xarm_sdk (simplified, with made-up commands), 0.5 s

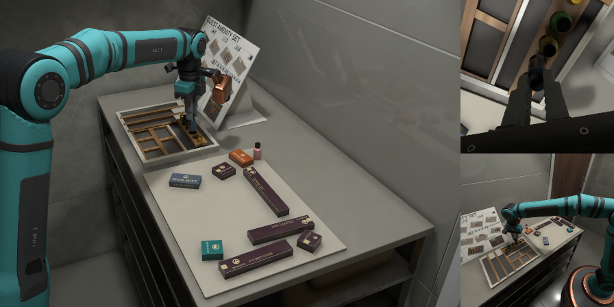R 582 509 98, 0 0 -100, 68 73 0, 15. Camera 311 -718 744, 26 81 -53, 95 -31 1
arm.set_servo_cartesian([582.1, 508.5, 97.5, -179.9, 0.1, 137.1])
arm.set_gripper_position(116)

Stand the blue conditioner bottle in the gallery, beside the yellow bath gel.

arm.set_servo_cartesian([582.9, 509.2, 85.9, -179.9, 0.1, 137.2])
arm.set_gripper_position(64)
